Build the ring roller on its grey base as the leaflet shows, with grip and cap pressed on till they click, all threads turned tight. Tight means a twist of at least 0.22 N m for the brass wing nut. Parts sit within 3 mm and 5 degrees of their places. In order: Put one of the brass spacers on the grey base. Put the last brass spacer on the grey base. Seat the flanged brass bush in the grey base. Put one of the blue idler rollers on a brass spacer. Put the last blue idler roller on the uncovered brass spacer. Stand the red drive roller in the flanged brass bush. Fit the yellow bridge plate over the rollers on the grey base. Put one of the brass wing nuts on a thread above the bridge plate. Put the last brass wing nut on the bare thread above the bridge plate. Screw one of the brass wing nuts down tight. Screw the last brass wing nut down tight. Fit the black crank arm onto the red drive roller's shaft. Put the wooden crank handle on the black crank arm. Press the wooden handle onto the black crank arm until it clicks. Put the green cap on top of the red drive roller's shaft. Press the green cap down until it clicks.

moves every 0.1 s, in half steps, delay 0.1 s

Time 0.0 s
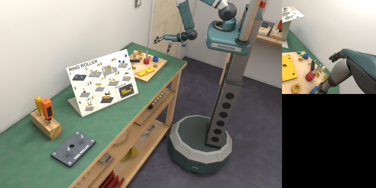C538 R551738699453588509416452524096t515488623i521606624m504606625e572622698

hold
Rt507504501i500503499m500501500
Rt537527501i501509496m500509499
Rt558557487i503525486m500522495
Rt551582467i505531479m500539482
Rt511589453i505530475m500536479
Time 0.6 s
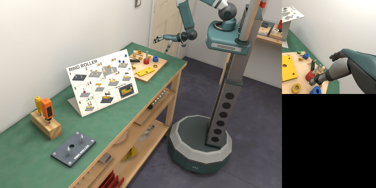C538 R551738699453588509416452524089t551511624i522615620m504616624e572622698

Rt486563463i503516485
Ri501504496m500508493
Rt487511495i501501499m501499501
Rt494498505i501491508m501469519
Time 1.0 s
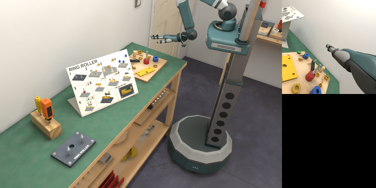C538 R551738699453588509416452524033t563598578i527642600m504652604e572622698

Rt491490513i502480516m501414514
Rt483483516i502478516m501395471
Rt477484511i502484511m501423444
Rt482488505i501489506
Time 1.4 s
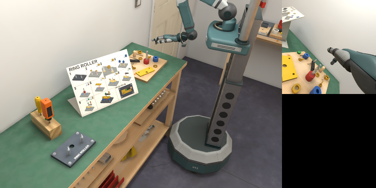C538 R551738699453588509416452524000t551591589i529624614m505568618e572622698

Rt490494501i500490504
Rt496497501m500500493
Rt500497501m500501495
R495496505499500496500
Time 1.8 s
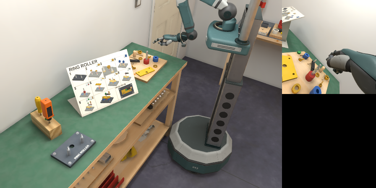C538 R551738699453588509416452524000t532581594i529611621m506539568e572622698

R483490511501500490500t500498500
R473480520501500482500t500499500
R464470530504500473500
R457460539505498467500
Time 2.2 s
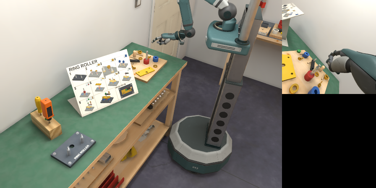C538 R548736701460591509412459524000t533578594i529610621m506540564e577614698

R452454545506494461500
R452452547508490456500
R457452549508488456500
R462458546508484460500
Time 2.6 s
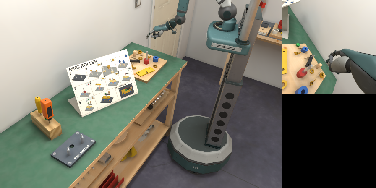C538 R539727711486598513403483519000t533578595i529610621m506540564e593594696

R468466541509482468500
R476476532507484477500
R485484522504490483500
R492490511503494492500
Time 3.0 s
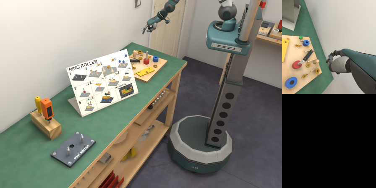C538 R533719719507598519400506506000t533578595i529610621m506540564e599589697

hold
hold
R502502500500500500500
R502504502
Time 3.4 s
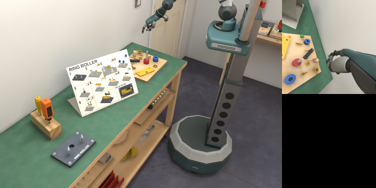C538 R532718721511597520401510504000t533578595i529610621m506540564e600589697

R500512502e500512500
R500522500e500524500
R500534500e502534500
R500542500e500542500
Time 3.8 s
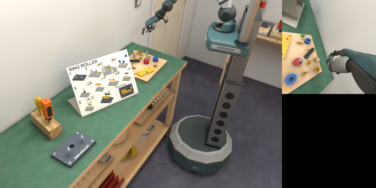C538 R532722721511597520401510504000t533578595i529610621m506540564e599592697

R500550500e496548501
R500552500e494548503
R500550500e494546501
R500540500e500542500
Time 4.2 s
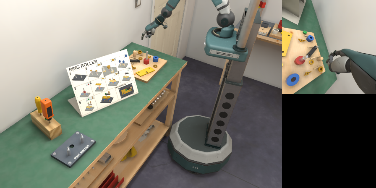C538 R532733721511597520401510504000t533578595i529610621m506540564e599602697

R500538500e502540500
R502540500e500542500
R500544500e498542500
R500540500e500540500
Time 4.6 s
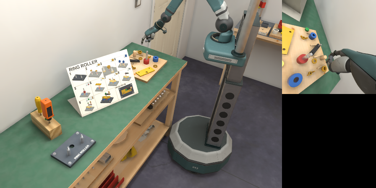C538 R532742721511597520401510504000t533578595i529610621m506540564e599611697

R500540500e500540500
R500540500e500540500
R500540500e500540500
R500538500e500540500
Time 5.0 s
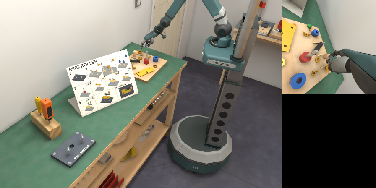C538 R532751721511597520401510504000t533578595i529610621m506540564e598620697

R500538500e502538500
R500538500e502540500
R500540500e500540500
R500538500e500538500
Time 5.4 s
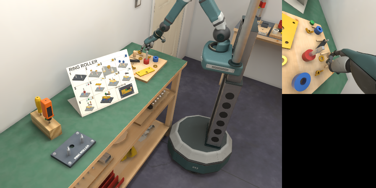C538 R532759721511597520401510504000t533578595i529610621m506540564e599629697

R500536500e502536500
R500528500e508534497
R502518500e508524497
hold
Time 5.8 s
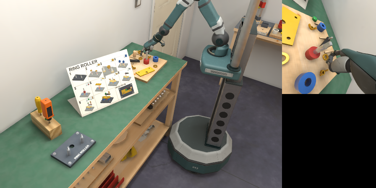C538 R532767721511597520401510504000t533578595i529610621m506540564e599637697

hold
hold
hold
hold
R496508499
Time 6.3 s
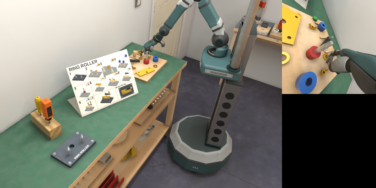C538 R532767721511597520401510504000t533578595i529610621m506540564e600638697

R494518499500498498500
R494522499
R498522498
R508512499
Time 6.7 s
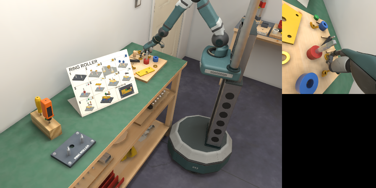C538 R531770721512597520401511503000t533578595i529610621m506540564e597640697

R518504497
R528500496500502500500
R534500495
R530500498500502500500
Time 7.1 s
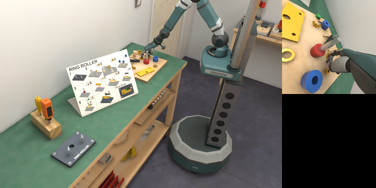C538 R534771720511597520401511503000t533578595i529610621m506540564e598640698

R522500499
hold
R500498500
R498486500
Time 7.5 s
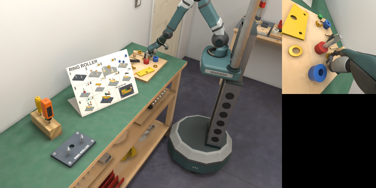C538 R539771720511597520401511504000t533578595i529610621m506540564e600638697

R500474502
R500464502
R500462500
R500474500
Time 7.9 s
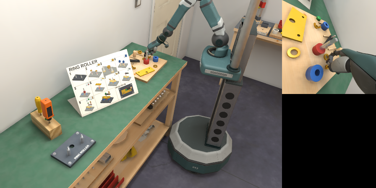C538 R539766720512597520401511504000t533578595i529610621m506540564e603635696

hold
hold
hold
Rt500498502i499500501
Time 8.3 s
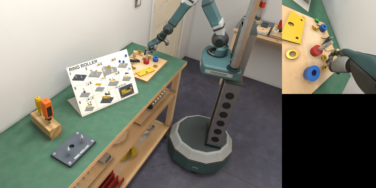C538 R539763720512597520401511504000t533578595i529610621m506540564e606634695

Rt499485515i496499501m500501501
Rt493453531i491498502m500502505
Rt488426528i490496502m501501506
Rt486427514i491496502m501502507
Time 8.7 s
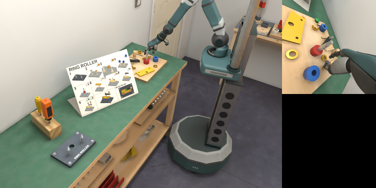C538 R539763720512597520401511504008t530552618i523609622m506541567e606634695

Rt487450499i494497501m500502505
Rt492476495m500502504
hold
Rt499496499
